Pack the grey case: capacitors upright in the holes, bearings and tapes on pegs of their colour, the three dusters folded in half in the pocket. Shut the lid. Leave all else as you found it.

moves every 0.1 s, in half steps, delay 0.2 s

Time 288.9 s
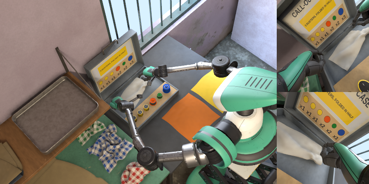C556 R475921554494600506425492566000t532578594i528610622m506540564r490538559l478537554e578856524 L434910499494600506560508420000t533422594i528390621m506460564r490463558l478463554e479857397

R499530498
R499526498
R500514500
hold
hold
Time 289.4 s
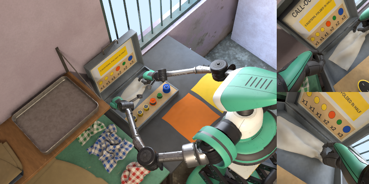C556 R474928554494600506425492566000t532578594i528610622m506540564r490538559l478537554e577859521 L434910500494600506560508420000t533422594i528390621m506460564r490463558l478463554e479857397

hold
R503500497
R506500495
R509500495
R511498494499500498500
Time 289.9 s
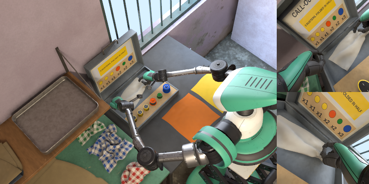C556 R475928553494600506425491566000t532578594i528610622m506540564r490538559l478537554e577859522 L434910500494600506560508420000t533422594i528390621m506460564r490463558l478463554e479857397

R511498494
R511498494
R511500494
R509500492
R511500494499500498500
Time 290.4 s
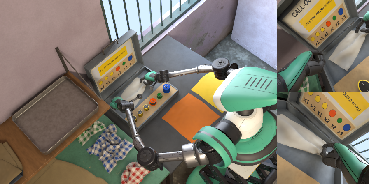C556 R477928551495600506425492566000t532578594i528610622m506540564r490538559l478537554e581859525 L434910500494600506560508420000t533422594i528390621m506460564r490463558l478463554e479857397

R511498494
R509498495
R509498495
R511500494499498498500
R509500492
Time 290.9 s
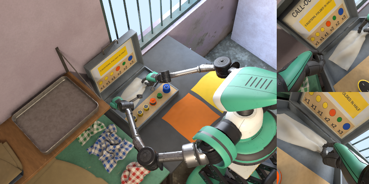C556 R480928550495600506425493566000t532578594i528610622m506540564r490538559l478537554e583859527 L434910500494600506560508420000t533422594i528390621m506460564r490463558l478463554e479857397

R509498492497500500500
R511498494
R511498494
R511500494
R511500494499500498500
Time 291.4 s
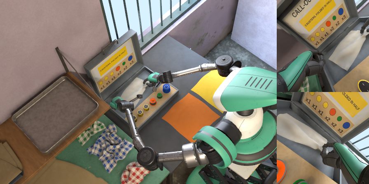C556 R482928548495600504425494566000t532578594i528610622m506540564r490538559l478537554e586859529 L434910500494600506560508420000t533422594i528390621m506460564r490463558l478463554e479857397

R509500492
R508498494
R511498494
R511500494499500498500
R511500494
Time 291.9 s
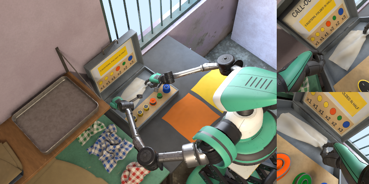C556 R485928546496600504425495566000t532578594i528610622m506540564r490538559l478537554e588859531 L434910500494600506560508420000t533422594i528390621m506460564r490463558l478463554e479857397

R511498494
R511498494
R511498494499500498500
R511500494
R508500494
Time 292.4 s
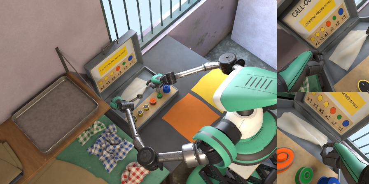C556 R488928545497600503425496566000t532578594i528610622m506540564r490538559l478537554e591859533 L434910500494600506560508420000t533422594i528390621m506460564r490463558l478463554e479857397

R508500494
R508498494
hold
hold
hold
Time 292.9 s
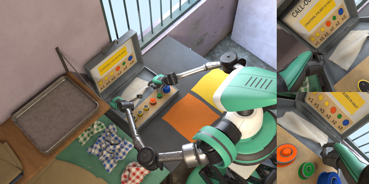C556 R490928543497600503425496566000t532578594i528610622m506540564r490538559l478537554e592859533 L434910500494600506560508420000t533422594i528390621m506460564r490463558l478463554e479857397

R497480503
R495460504
R497446505
R499442506
R503438507
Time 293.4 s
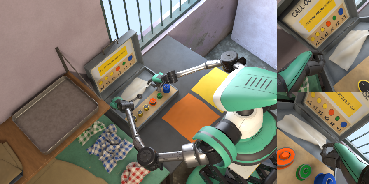C556 R489921544497600503425496566000t532578594i528610622m506540564r490538559l478537554e593856535 L434910500494600506560508420000t533422594i528390621m506460564r490463558l478463554e479857397

R507436512
R511438517
R515444521
R515450521499500498500
R515458519
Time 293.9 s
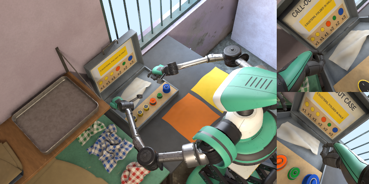C556 R491905548497600503425496566000t532578594i528610622m506540564r490538559l478537554e596848539 L434910500494600506560508420000t533422594i528390621m506460564r490463558l478463554e479857397

R510474512
hold
hold
hold
B496500500
B483499501
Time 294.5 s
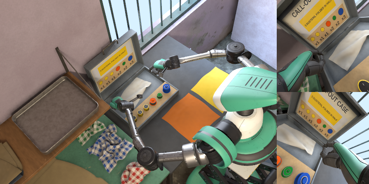C556 R493899551498600502425497566000t532578594i528610622m506540564r490538559l478537554e598846540 L434910500494600506560508420000t533422594i528390621m506460564r490463558l478463554e479857397

B469498501
B462497501
B466497501
B479498501
hold
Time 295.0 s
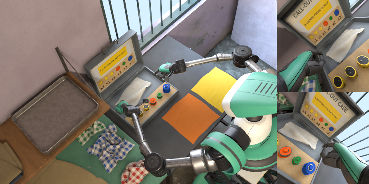C556 R505898540497600503425496566000t532578594i528610622m506540564r490538559l478537554e609846530 L446909488493600506560509421000t533422594i528390621m506460564r490463558l478463554e490857387

hold
hold
hold
hold
hold
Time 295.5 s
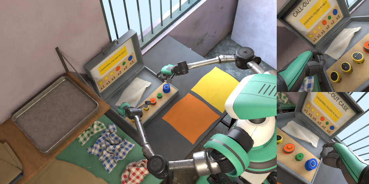C556 R505899540498600502425497566000t532578594i528610622m506540564r490538559l478537554e610846530 L445911488494600506560508421000t533422594i528390621m506460564r490463558l478463554e491857386

hold
hold
hold
hold
Lt500502503m500500501
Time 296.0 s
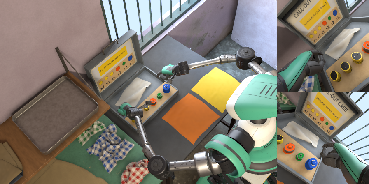C556 R505899540498600502425497566000t532578594i528610622m506540564r490538559l478537554e610846529 L446911488494600506560508421000t533422594i528390621m506460564r490463558l478463554e491857386

Lt498517518i499501502m500502514r500500501
Lt493544530i497502502m499487543r500500502l501499501
Lt488569528i496504503m500453557r500499505l501499503
Lt487566514i496504502m500441544
Lt488551499i498502501m501451518r500497506l500499504
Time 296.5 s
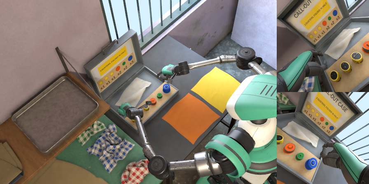C556 R505899539498600502425497566000t532578594i528610622m506540564r490538559l478537554e610846529 L446910488494600506560508421026t527461624i526392623m505449607r490462560l478462555e491857386

Lm501473502
Lm501486499l501500501
Ll501500501
hold
hold
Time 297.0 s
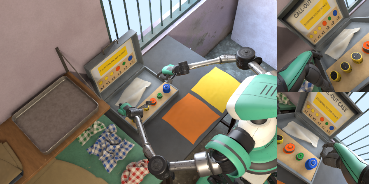C556 R505899539498600502425497566000t532578594i528610622m506540564r490538559l478537554e610846529 L446910488494600506560508421096t516512623i524395624m506394625r490460566l479462559e491857386

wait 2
Rt500495507m500499503
Rt498475522i498499501m500498519r500500501
Rt490439532i496497502m500523550r500500502l500500501
Rt488426523i496496502m500554556r500501505l501500502
Rt486437508m501565539l501501504
Rt490462497m501547512
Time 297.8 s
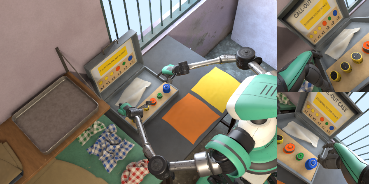C556 R505899539498600502425497566041t525527627i525607623m505558613r490538561l478537555e610846529 L446910488494600506560508421096t516512623i524395624m506393625r490459566l479461560e491857386

Rt494482496m501522500
Rr500501501
Rr500501501l500501501
Rr500501501
Rr500501502
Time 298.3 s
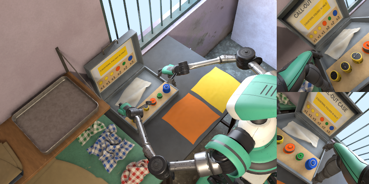C556 R505899539498600502425497566096t515488623i524606624m507606625r490540565l479539559e610846529 L446910488494600506560508421096t516512623i524395624m506393625r490459566l479461560e491857386

hold
Rr500500501 E499502
E494515
E488534
E483546
E486540
hold
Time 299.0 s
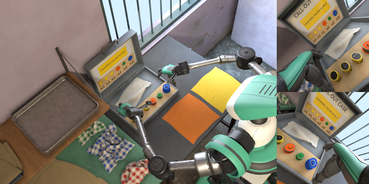C556 R505899539498600502425497566096t515488623i524606624m507606625r490540566l479539559e610846529 L446910488494600506560508421096t516512623i524395624m506393625r490459566l479461560e491857386

hold
hold
hold
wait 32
R514496495499498501500t500502501i500494502m500498500 L516488494500500497500t499493502i500503501m500503501
R530494488497498503500t500507502i500487502m500492500 L532476487502500496500t499488501i500508501m500509500
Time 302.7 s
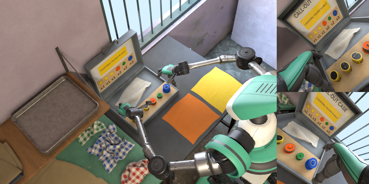C556 R505899539498600502425497566096t515488623i524606624m507606625r490540566l479539559e610846529 L446910488494600506560508421096t516512623i524395624m506393625r490459566l479461560e491857386

R540494485496498504500t500511501i500484501m500488500 L540470482502502496500t500485501i500512501m500513500
R543494482496496504500t500513501m500488500 L546472482500502494500t500489500m500512500
R545496481t500511500i500490500m500488500 L550478481500500492500t500490499i500504498m500512500
R545500478496498501500t500510500i500488500m500488500 L554486482500500492500t500488500i500506499m500512500
R548504475497498500500t500510500m500488500 L560494483t500493500i500510500m500512500
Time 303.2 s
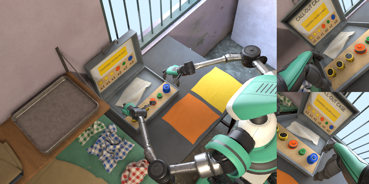C556 R514897536494600500423496564076t515501625i524589625m506593625r490540566l479539559e621846533 L455904484498600507560507420074t515496625i524408626m506407625r490459566l479461560e491855378

R551504472499498499500t500510500i500496500m500490500 L566498486t500494500i500512500m500505500
R554506470499498499500t500508500i500498500m500495500 L573502487499502499500t500497500i500510500m500505500
R554508470t500501500i500497500 L577504489t500497500i500504500m500504500
R555512468499498499500t501512498i499491499m500492498r500500498l500500498 L580506489497500497500m500502500e500498489
R555514468t500502500i499500500m500499500r499500500l501500500 L581504490t501489499i500505499m500506499r500500498l500499498
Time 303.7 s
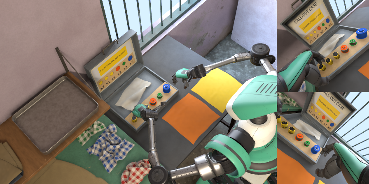C556 R527899528494600499422496563049t515514625i524578626m506579625r490540566l479539559e634846535 L473904480500600507560505420050t515485624i524421626m506420625r490459566l479461560e492855371

R555516468499498499500t500509498i500498499m500495499r500500499l500500499 L580506492t500499500i500502500m500501500r500500499l500499500
R552516468499498499500t499496500i501505500m500503501r500500501l500500501 L581508493
R549518468l500500501 L580508492499502499500i500498500r500500501
R545520469499498499500 L574510492m500499500
R541520470 L568512491497500497500
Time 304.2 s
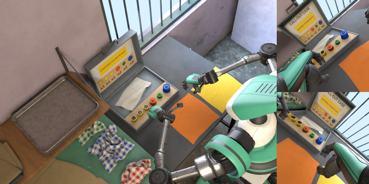C556 R541903520494600498421497561041t515520624i524575625m506575625r490540566l478539559e645848535 L495905478501600506560504420044t515482624i524424626m506424625r490459565l478461559e493857371

R538522473 L563514491
R533526477 L556518489
R529532478 L549526488
R526536481 L541536489
R523538481 L537542490e507516505
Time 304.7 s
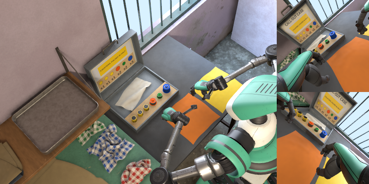C556 R552909513495600498421497561046t515516624i524577625m506577625r490540566l478539560e652850534 L512909475503600505560503420046t515483624i524423625m506423625r490459566l478461559e494862373

R520536484 L533544491
R516532488 L529538493
R509520492 L517524495
hold
hold
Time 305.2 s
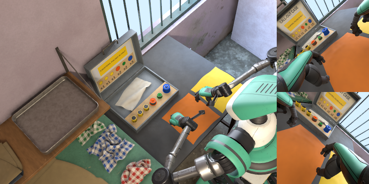C556 R557919508495600498421497561046t515516624i524577625m506577625r490540566l478539560e654853532 L521920473503600505560502420046t515483624i524423625m506423625r490459566l478461559e496867373

hold
R500506503 L499506501
R500514506 L500514506
R500520506 L501520507
R500522506 L501520504
R500522503 L501522501
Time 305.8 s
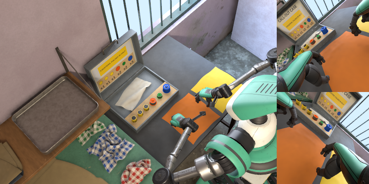C556 R557921509495600498421498561046t515516624i524577625m506577625r490540566l478539560e654854532 L521922473503600505560502420046t515483624i524423625m506423625r490459566l478461559e496868374

R499522501 L501522501
R500520500 L500520500
R500516500 L500518500
R500510500 L500510500
hold
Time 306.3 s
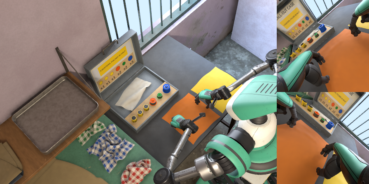C556 R557927510495600498421498561046t515516624i524577625m506577625r490540566l478539560e654856532 L521928474503600505560502420046t515483624i524423625m506423625r490459566l478461559e498870374

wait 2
L500500500
R500502500 L500502500
R500504500 L500504500
R500504500 L500504500
R500504500 L500504500
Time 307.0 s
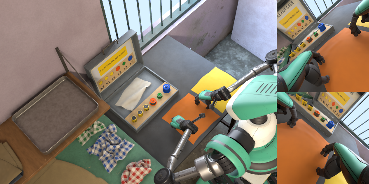C556 R557928510495600498421498561046t515516624i524577625m506577625r490540566l478539560e653857532 L521929474503600505560502420046t515483624i524423625m506423625r490459566l478461559e498870374

R500504500 L501504499
R500504500 L501504499
R500498500 L500500500
hold
R500498500 Lt500501500
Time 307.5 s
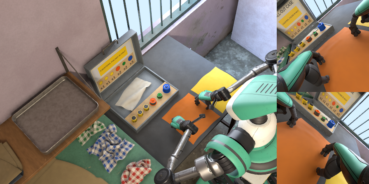C556 R557929510495600498421497561046t515516624i524577625m506577625r490540566l478539560e653857531 L521930474503600505560502420045t515483624i524423625m506423625r490459566l478461559e498871374

Lt500501500
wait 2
R500500500
R500502500
R500504500 L501504499
R500506500
R501506499 Lt501501500
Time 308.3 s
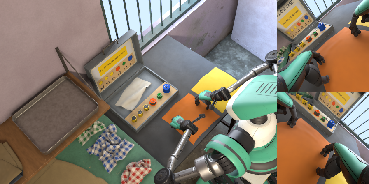C556 R557929510495600498421497561046t515516624i524577625m506577625r490540566l478539560e653857531 L521930474503600505560502420046t515483624i524423625m506423625r490459566l478461559e498871374

L500504500
Rt501500501
L500506500t501502501
Lt501502501
R500506500 L500504500t501502501
hold
Lt501503500
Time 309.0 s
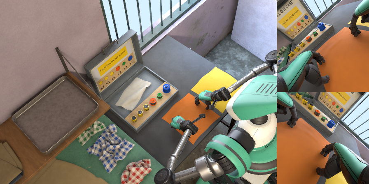C556 R557929510495600498421498561046t515517625i524577625m506577625r490540566l478539560e653857531 L521930474503600505560502420045t515483625i524423625m506423625r490459566l478461559e498871375

Rt501499500
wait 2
Rt501505500i500495500m500495500 Lt501496500i500504500m500505500
R501504499 Lt500496500
Rm500495500 Lt500495500i500505500
Rt501505500i500496500m500495500 Li500504500m500505500
R499506501t501505500i500496500m500495500 Lt501495500i500504500
Ri500496500m500495500 Li500504500m500505500
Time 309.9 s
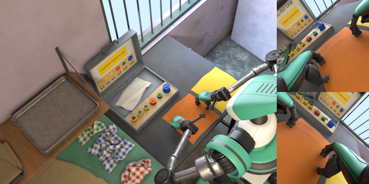C556 R557929510495600498421498561040t514518625i524573625m506573625r490540566l478539560e653857531 L521930474503600505560502420040t514482624i524427625m506428625r490459566l478461559e498871375

Rt501501500i500496501m500494500 Lt501495500i500504500m500505500
R499504501i500496500m500494499 Lt501494500i500504500m500505500
Ri500495500m500494500 Lt501494500i500504500m500505500
R500506500i500494500m500494500 Lt501498500i500504500m500505500
Ri500495500m500495500 Li500504500m500505500
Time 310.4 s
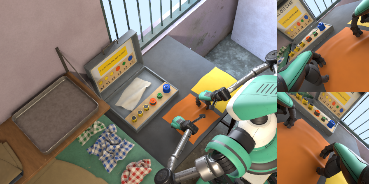C556 R557929510495600498421498561034t514517625i524566626m506566625r490540566l478539560e653857531 L521930474503600505560502420032t514481625i524434625m506436625r490459566l478461559e498871375

Ri500494500m500494500 Li500504500m500505500
Ri500494500m500493500 Li500504500m500505500
Ri500494500m500498499 Li500505500m500505500
R501506499i499494500 Li500505500m500505500
Ri499494500 Li500505500m500505500
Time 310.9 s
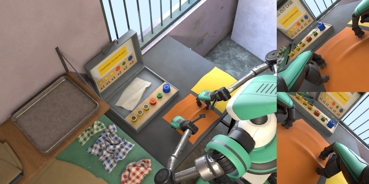C556 R556929510495600498421497561027t515518625i524557626m507561627r490540566l478539560e653857531 L521930474503600505560502420026t514482625i524440625m506443625r490459566l478461559e498871375

Ri500494500 L497504500i500505500m500505500
Ri500493498 Li500505500m500505500
Rt501513498i499494497m499495498r500500499l500500499 Li500505500m500505500
Rt502524494i497492496m499490496r500500497l501500497 L500504500i500505499
R500506500t503533490i497492496m499486494 Li500505499
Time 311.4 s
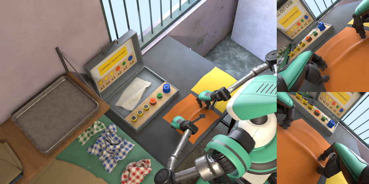C556 R557929510495600498421498561019t515520624i523546624m507560625r490540566l478539560e653857531 L521930474503600505560502420019t515482625i524447626m506450626r490459566l478461559e498871374

Rt503527491i498494497m499489496r500500497l501501497 L501506499t501484497i499505498m499506496r500500499l501500499
Ri498492496m500493498r500500497l501500497 Lt502474494i497508497m499511494r500500497l501500497
Rt503527491m500496500 Lt503468489i496511494m498514491
Rt503527490i497490495m500496499r500500497l500500498 L499504501t502476491m499510494r500500497
Rt503527490m500495498r500500497l500500498 Lt502482493i497510495m500506496r500500497l501500498
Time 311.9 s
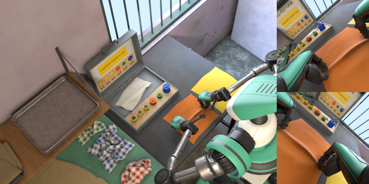C556 R557929509495600497421498561000t515531623i521544623m505546620r490540562l479540555e653858531 L521930474503600505560502420000t516465622i522455624m504459622r490459564l479460558e498871374

Rt503527490l500500498 L499504501t502483493l501500498
Rt503527490i496490495m499494498r500501498l500501498 L499506501t502482493i496512495r500500497l500500498
Rr500501498 Lr500500497l500500498
Lt502481492i497512494l500500498
Rt504527489m499493497r500501499l500501499 Lt502480492r500499497l500499498
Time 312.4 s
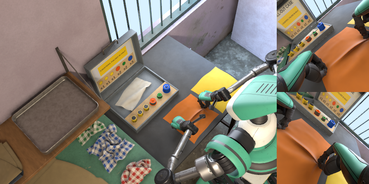C556 R557929509495600498421498561000t515534623i523545624m507545621r490540558l479540552e653858531 L521931474503600505560503420000t516462622i522455624m505461621r490460560l479460555e498871374

Ri496488494 Li495511495l500499498
Rr499501499l500501499 Li495510495
Rr499501499 Lr500499499l500499499
Rr499501499 L499506501
Ri495490495r500502499 Li496512494r500499499
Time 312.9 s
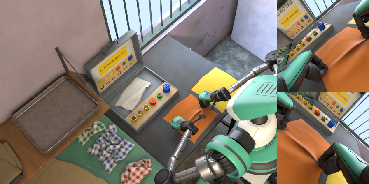C556 R557929509495600498421498561000t514535623i524545624m503544621r490542556l478542551e653858531 L521931474503600505560502420000t516461622i522455624m505461621r490459557l478459552e498871374

Lr499499499
Rr500501500 L499504501
L500498503497500500500
L501492504i495511495r500499500
L501488504496500501500
L500488503
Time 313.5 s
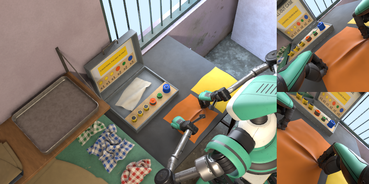C556 R557929509495600498421498561000t514535623i525544624m503544621r490543556l478542551e653858531 L521930474503600504560501420000t516460621i524455624m505461621r490458556l478459551e498871375

hold
L500500500
hold
Li496509495m500501497
R500500500
Lt502482492
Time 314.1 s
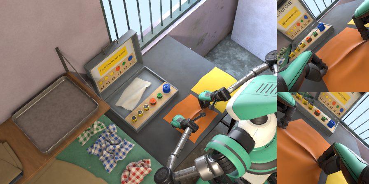C556 R557929509495600498421498561000t514535623i525544624m503544621r490543556l478542551e653858531 L521929474502600502560501420000t516459621i524454624m505461621r490457556l478459551e498871376

Lt502484492m500502498
Rt504524490 L500498500t502485492i498511494
Lt501486492i498511495
Lt501488494i497509496m499502499
L500496500t499500499i498498500m500492503r500501502l500500501
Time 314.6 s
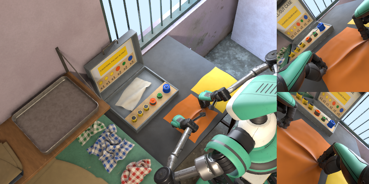C556 R557929509495600498421498561000t514536623i525544624m503544622r490543556l478542551e653858531 L521929474502600502560501420000t516457620i525453624m506458620r490457556l478459551e498871376

L501494499t498518503i500480503m500474506r500502507l501502506
Lt498529504i501471502m500467506r500502508l501502507
Lt498526504i500474502
Lt500514501i499486499m501486500r500501503l500501503
Lt500504500m501495499r500500502l500500502
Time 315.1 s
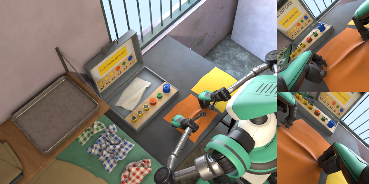C556 R557929509495600498421498561000t514536623i525544624m503544622r490543556l478542551e653858531 L521928474502600502560501420030t514476623i526431627m505431626r490459563l479461557e498871376

Lr500500502
Li499500500r500500501
Lt500499500
L500502500t501498501i499501500m501501500
L500504500
L500506500
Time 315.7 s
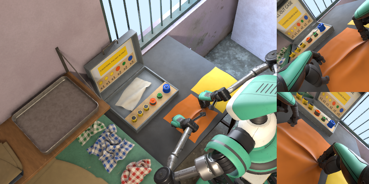C556 R557929509495600498421498561000t514536623i525544624m503544622r490543556l478542551e653858531 L521928474502600502560501420046t514484624i524423626m506423625r490460566l478461560e498871376

L500506500
L500506500
L500506500
L500504500
L500504500
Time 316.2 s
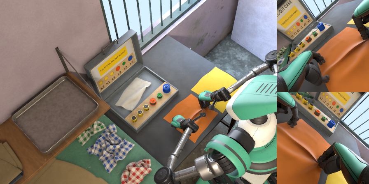C556 R557929509495600498421498561000t514536623i525544624m503544622r490543556l478542551e653858531 L521929474502600502560500420044t515482625i524423626m506424625r490460566l478461560e498871376

L499504501
L500506500
R500500500 L500500500
Lm500499500
hold
hold
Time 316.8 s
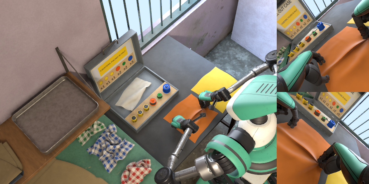C556 R557929509495600498421498561000t514536623i525544624m503544622r490543556l478542551e653858531 L521930474502600502560500420044t515482625i524423626m506424625r490460566l478461560e498872376

Lt500500499
hold
hold
L500502500
L500506500
L500508500t500500501
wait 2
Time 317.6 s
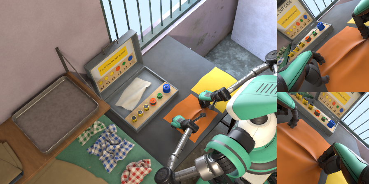C556 R557929509495600498421497561000t514536623i525544624m503544622r490543556l478542551e653858531 L521930474502600503560501420045t515483624i524424626m506424625r490460566l478461560e498872376

L500506500
hold
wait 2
Lt500495500i500506500m500504501
hold
Li500506500m500505500
